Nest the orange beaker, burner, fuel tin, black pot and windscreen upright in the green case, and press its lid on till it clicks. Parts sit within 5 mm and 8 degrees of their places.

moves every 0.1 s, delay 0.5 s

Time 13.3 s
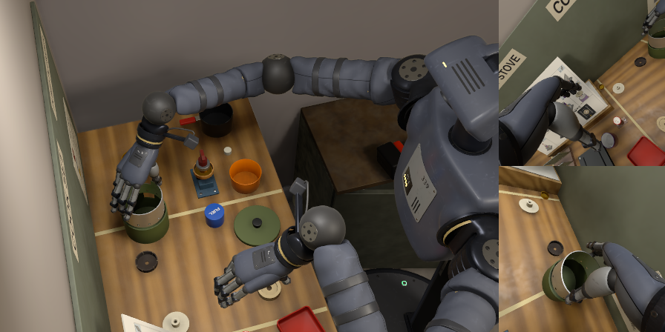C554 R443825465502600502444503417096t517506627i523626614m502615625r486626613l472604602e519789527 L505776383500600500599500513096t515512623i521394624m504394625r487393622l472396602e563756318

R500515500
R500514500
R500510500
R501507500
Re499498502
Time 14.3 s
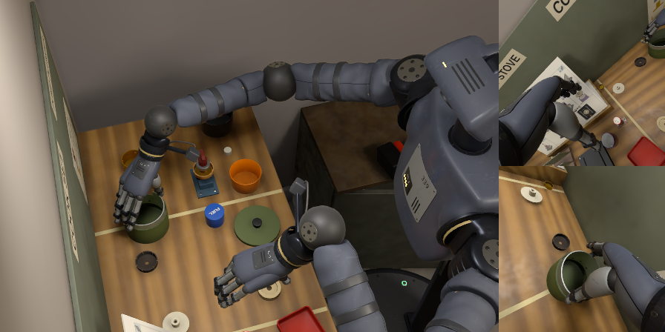C554 R443837465502600502444503417096t517506627i523626614m502615625r486626613l472604602e521795526 L505776383500600500599500513096t515512623i521394624m504394625r487393622l472396602e563756318

Rt499498500i500502499m500507498
R500500500m500507497
Rt500498499m501504498
Rt500498499i500499500
Rt500497499i500498501
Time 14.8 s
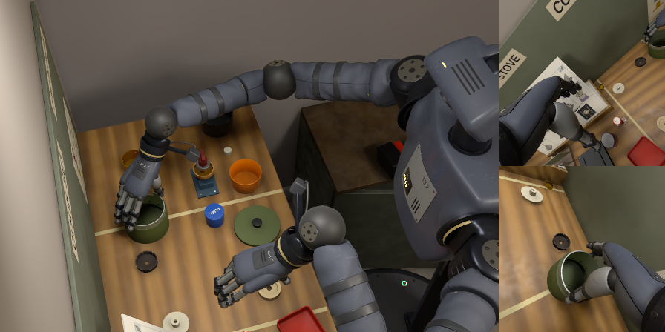C554 R443838465502600502444503417096t517505627i523626614m502616625r486626613l472604602e520794526 L505776383500600500599500513096t515512623i521394624m504394625r487393622l472396602e563756318

Rt499494499m501500500
Rt499494499i500498502
Rt499494499
Rt499495499i500501500
Ri500501499
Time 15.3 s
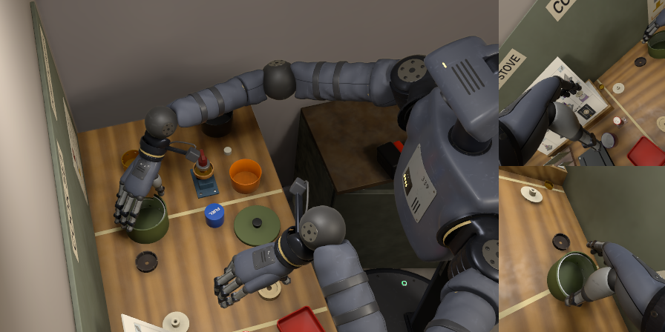C554 R443837465502600502444503417096t516503627i523627613m503625622r486626613l472604602e520794526 L505776383500600500599500513096t515512623i521394624m504394625r487393622l472396602e563756318

Ri500502498
R500496500t500498499
R500491501i500503498
R502487505500499499500t500498499i500503498
R505484510500497499500t500496499
R509481518500495500500t499495499
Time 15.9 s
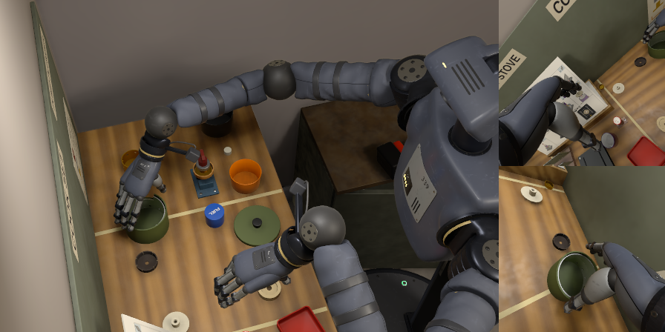C554 R443838465502600502444503417096t515493625i523623615m504625622r486626613l472604602e520794526 L505776383500600500599500513096t515512623i521394624m504394625r487393622l472396602e563756318

R513479527500493500500i500502498
R517479537500490500500t500501500
R520479543500488500500
R522481546500488500500i501503498
R522483547500487500500t500499500i501503499
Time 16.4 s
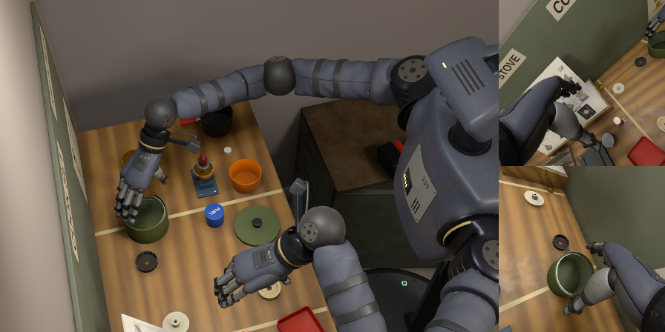C554 R444832468503600502447503415096t515490623i523624615m504625622r486626613l472604602e520792528 L505776383500600500599500513096t515512623i521394624m504394625r487393622l472396602e563756318

R523487548500486499500t500498499
R523490549500486499500i500502498e518491525
R523495549500486499500t500501500i500501499e520492524
R523498549500485499500t500499500i500499501
R523503549500485499500i500498502
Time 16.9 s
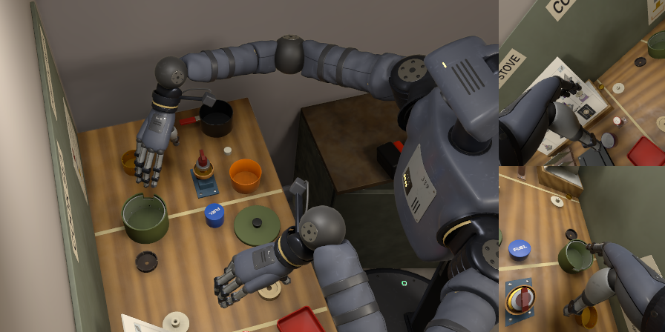C554 R454821489501600503464503407096t515490623i523623616m504625622r486626613l472604602e527789543 L505776383500600500599500513096t515512623i521394624m504394625r487393622l472396602e563756318

R523507549500486500500i500499501
R522514548500487500500t500501500i500501499
R521520545500487499500i500502498
R519525541500488499500t500501500i500503498
R517528536500489499500t500499500i500503499
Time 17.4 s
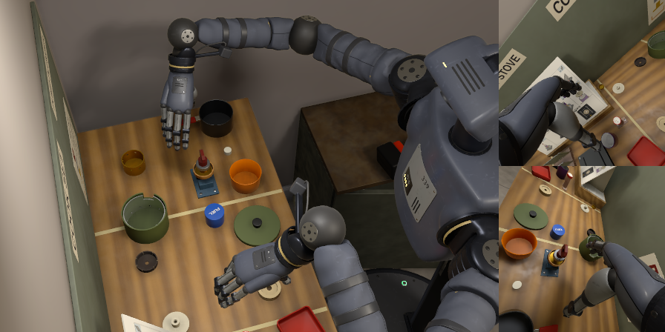C554 R465817512501600503487503401096t515489623i524625614m504625622r486626613l472604602e537785556 L505776383500600500599500513096t515512623i521394624m504394625r487393622l472396602e563756318

R514527528500491500500t500498499i500503498
R510524521500494500500t500499500
R506517513500496500500i500501500
R504511507
R502505503501499500500t500502500
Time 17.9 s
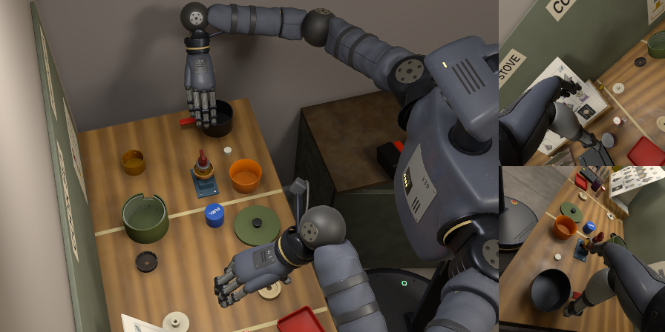C554 R477827539500600502514502401096t515489623i524624615m504625622r486626613l472604602e546786563 L505776383500600500599500513096t515512623i521394624m504394625r487393622l472396602e563756318

Ri500502498
Ri500502498
Rt500498500
R500500499
R499504499i500503499
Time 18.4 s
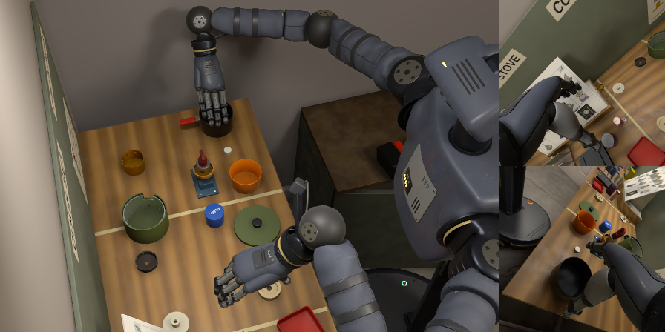C554 R481837547500600502522502403096t515488623i524625614m504625622r486626613l472604602e549788564 L505776383500600500599500513096t515512623i521394624m504394625r487393622l472396602e563756318

R498508499t500503501
R498512499
R498514499
R499512499i500499501e499501499
R500509500
hold
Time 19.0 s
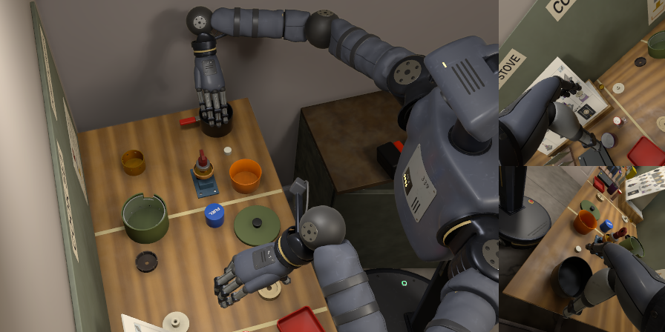C554 R481837547500600502523502403096t515487623i523623615m504625622r486626613l472604602e549788564 L505776383500600500599500513096t515512623i521394624m504394625r487393622l472396602e563756318

R501501500499500500500i500501500
hold
R500500500
Rt500498499i500502498m500495502
Rt501502500i500502498m500493502
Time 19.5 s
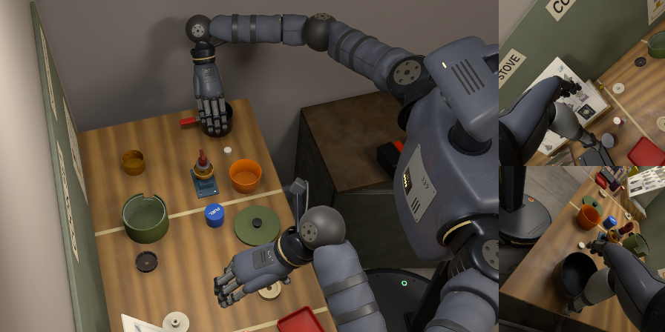C554 R480844547500600502523502403096t515490624i523624615m504625622r486626613l472604602e548790563 L505776383500600500599500513096t515512623i521394624m504394625r487393622l472396602e563756318

Rt502515503m500493502
Rt501513503m500493502
Rt501512503i500503498m500493502
Rt501509502m500493502
Rt501506501m500493502
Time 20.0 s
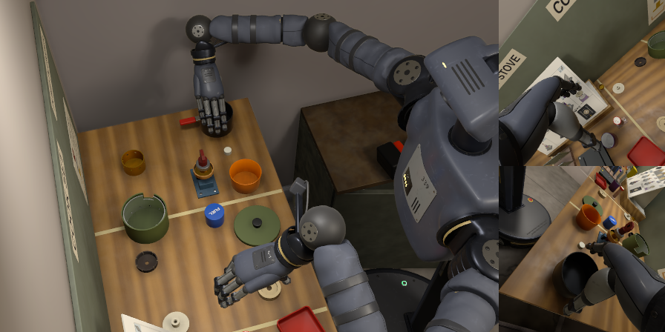C554 R480844547500600502523502403096t515490624i523624615m504624622r486626613l472604602e548790563 L505776383500600500599500513096t515512623i521394624m504394625r487393622l472396602e563756318

Rt501505500m500493501
Rt500504500m499493501
hold
Ri501502498
hold
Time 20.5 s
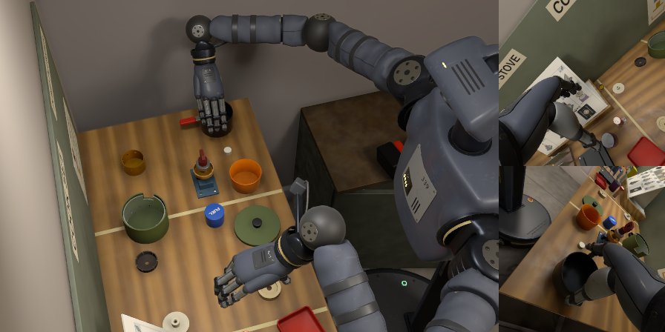C554 R480844547500600502523502403096t516505627i523623616m504612625r486626613l472604602e548790563 L505776383500600500599500513096t515512623i521394624m504394625r487393622l472396602e563756318

Rm501495501
R500499500i500503498
R500495500
R500489499500501500500
R500479499500504500500
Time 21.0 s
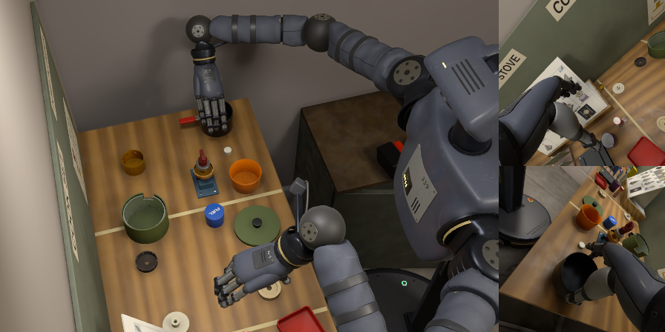C554 R480844547500600502523502403095t517507627i523624615m503609626r486626613l472604602e548790563 L505776383500600500599500513096t515512623i521394624m504394625r487393622l472396602e563756318

R499469497500507500500
R496460491500514500500
R493455482500519500500
R489454474500524500500
R486458467500526500500
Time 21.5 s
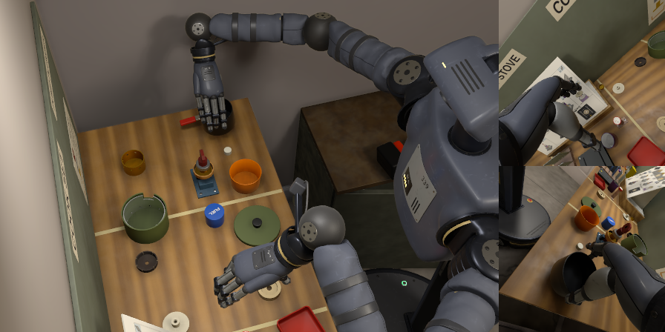C554 R480841547500600502522502402095t517507627i523624615m503609626r486626613l472604602e548789563 L505776383500600500599500513096t515512623i521394624m504394625r487393622l472396602e563756318

R483464461500528500500e500489502
R481470457500528500500e495493498
R480476456500529500500e491496495
R480481455499529501500
R479485455499529501500
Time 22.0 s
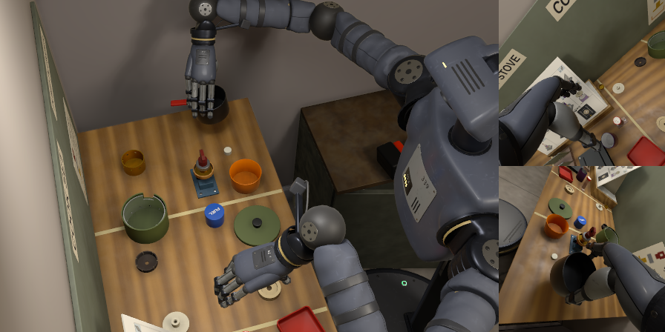C554 R476819538501600502489502401095t517506627i523624615m504609626r486626613l472604602e551784567 L505776383500600500599500513096t515512623i521394624m504394625r487393622l472396602e563756318

R479490453499529500500
R479495453500529500500
R479499452500529500500
R479504452500529501500
R479510452500529501500
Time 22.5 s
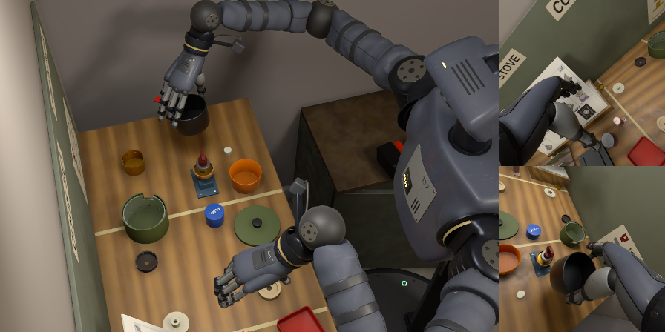C554 R467807518501600502445503416095t517506627i523624615m504609626r486626613l472604602e547781566 L505776383500600500599500513096t515512623i521394624m504394625r487393622l472396602e563756318

R479516453500529500500
R479522454500529500500
R481527457500527500500
R483530461500524500500
R487530470500519500500
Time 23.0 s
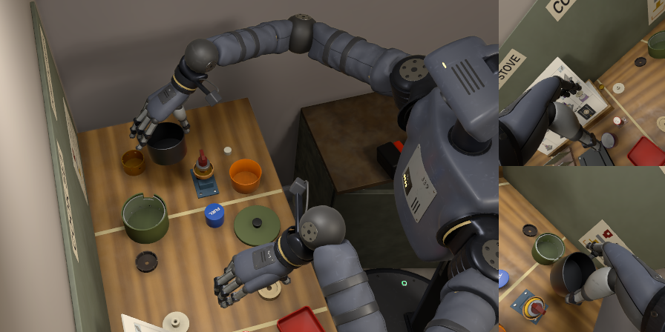C554 R456805493502600501411502455095t517506627i523624615m504609626r486626613l472604602e533782553 L505776383500600500599500513096t515512623i521394624m504394625r487393622l472396602e563756318

R490526478500514501500
R494519487500510501500e495504481
R497511493500506500500
R499504498
R500502499
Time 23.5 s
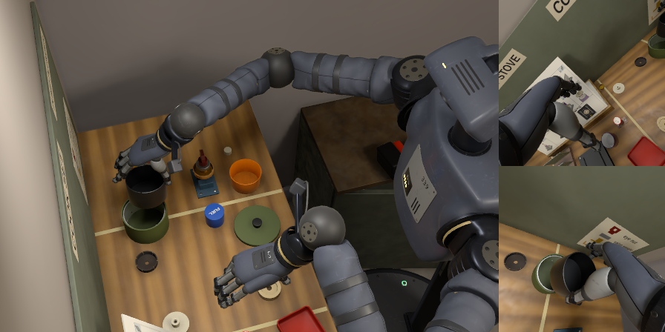C554 R445818467503600500400503507095t517506627i523624615m504609626r486626613l472604602e519787529 L505776383500600500599500513096t515512623i521394624m504394625r487393622l472396602e563756318

hold
hold
R501499503
R501499505
R501500505
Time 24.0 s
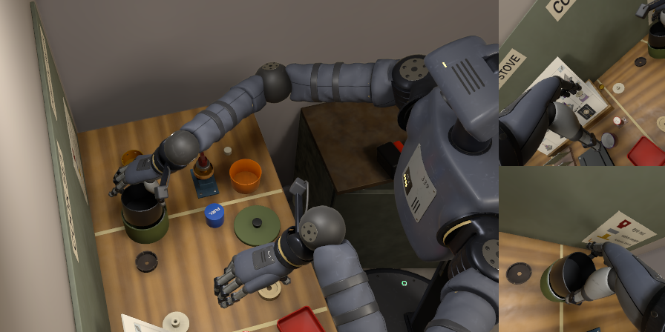C554 R442826462502600500402502520095t517506627i523624615m504609626r486626613l472604602e517789519 L505776383500600500599500513096t515512623i521394624m504394625r487393622l472396602e563756318

R501501503
R500504502
R500506501
R500508500
R500509500
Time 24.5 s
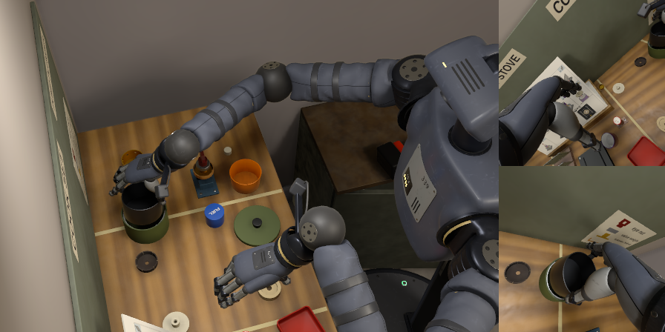C554 R442826463502600500402502520095t517506627i523624615m504609626r486626613l472604602e517789520 L505776383500600500599500513096t515512623i521394624m504394625r487393622l472396602e563756318

R500509499501499500500
R500508499
R500507497504500500500
R500507496506501499500
R499506495507500499500
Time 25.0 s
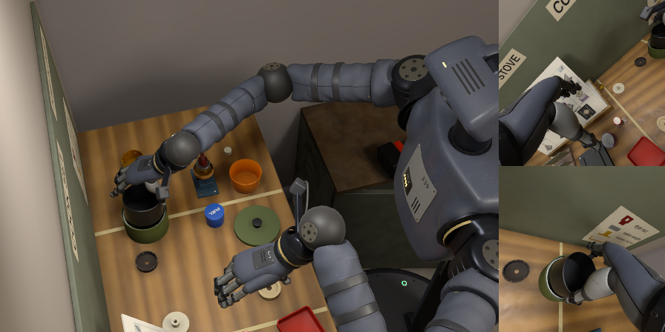C554 R442829463502600500402502520095t517506627i523624615m504609626r486626613l472604602e517791521 L505776383500600500599500513096t515512623i521394624m504394625r487393622l472396602e563756318

R499507497507500499500
R500508497506500499500
R500508498505500499500
R501506499
R501505500
